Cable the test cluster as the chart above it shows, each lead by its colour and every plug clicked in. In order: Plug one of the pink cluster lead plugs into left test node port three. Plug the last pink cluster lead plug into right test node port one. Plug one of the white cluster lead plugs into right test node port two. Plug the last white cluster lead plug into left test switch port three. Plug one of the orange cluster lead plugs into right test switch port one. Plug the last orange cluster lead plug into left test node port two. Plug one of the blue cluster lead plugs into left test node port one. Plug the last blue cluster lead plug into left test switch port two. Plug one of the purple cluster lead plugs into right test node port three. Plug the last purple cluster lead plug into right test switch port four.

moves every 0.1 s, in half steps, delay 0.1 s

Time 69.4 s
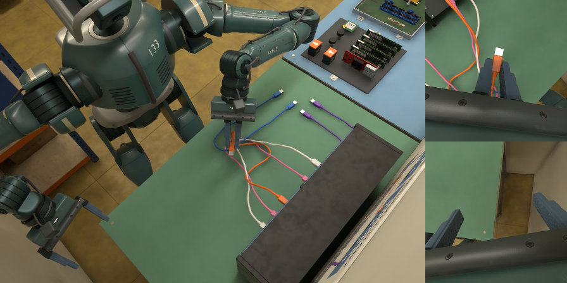C561 R411697296546585476453500412110e318673332 L499700357496581442400500508013e550677442

L557494517500460500500
L557498517500462500500
L557502519500462500500
L557506519502460500500
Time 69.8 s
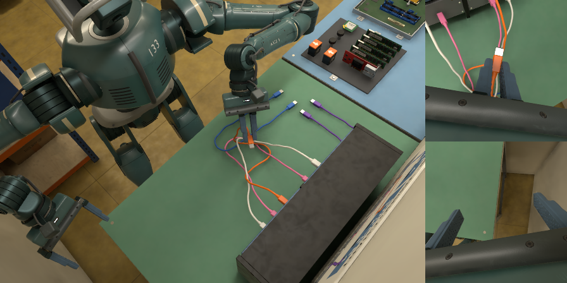C561 R411697296546585476453500412110e318673332 L510699360510581443402500482013e550676446

L557508519502460500500
L557508519500462500500e499492524
L557508521500462498500
L559512519500462498500
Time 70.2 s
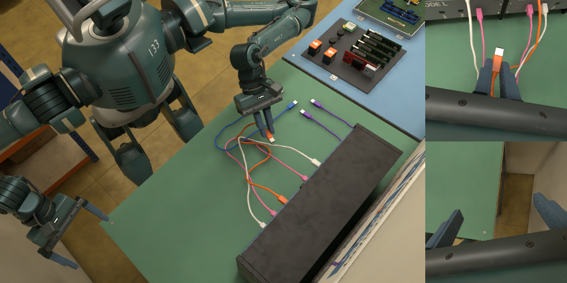C561 R411697296546585476453500412110e318673332 L524700365528581449413500451013e550674453

L558520513500462500500
L558540497500470500500
L556560481500478500500
L549572470500486500500
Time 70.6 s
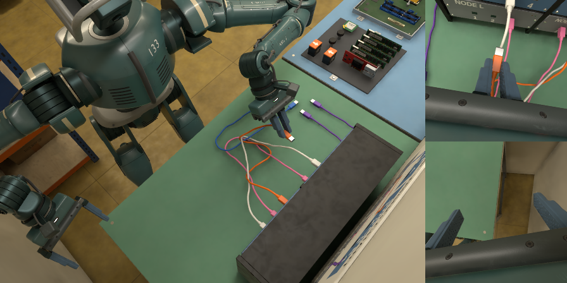C561 R411697296546585476453500412110e318673332 L535707366538581456425500434013e550676454

L540574465500492500500
L538570463500496500500
L538560463498496500500
L532538468
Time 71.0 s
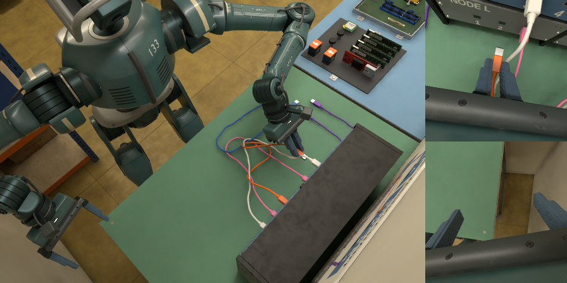C561 R411697296546585476453500412110e318673332 L545723358541581459429500429013e549684450

L525516473e500504482
L514506484e503494490
Le501496494
hold
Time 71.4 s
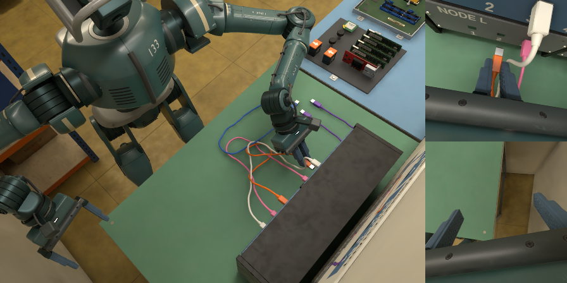C561 R411697296546585476453500412110e318673332 L548725354541581458429500429013e549684448

hold
L509500493504500501500
L517498488506500503500
L516498486
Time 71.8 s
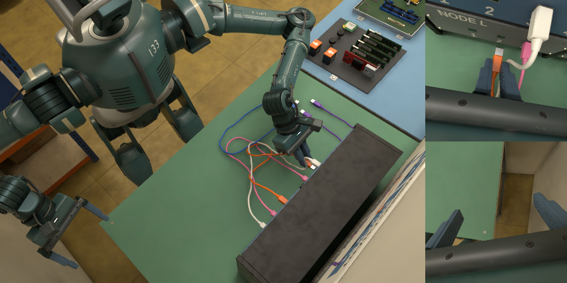C561 R411697296546585476453500412110e318673332 L550725353540583460429500429013e549684446

L513498488
L509500491
L509502493
L507502493
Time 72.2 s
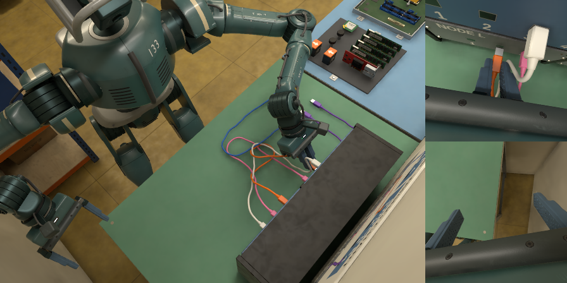C561 R411697296546585476453500412110e318673332 L552725351540583461429500429013e549684445

L509502493
L509502493
L509502493
L509502493
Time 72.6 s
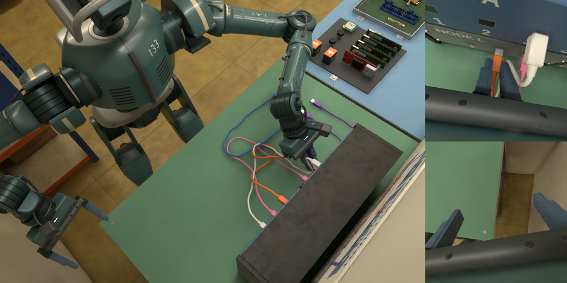C561 R411697296546585476453500412110e318673332 L552725350539583461429500429013e549684444

hold
L507502493500498498500
hold
hold
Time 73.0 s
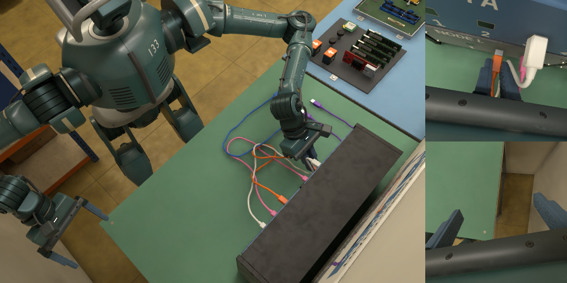C561 R411697296546585476453500412110e318673332 L553725350540583462430501429013e549684444

L513502490498500498500
L518502484498500496500
L520502481496500497500
L524502479495500495500
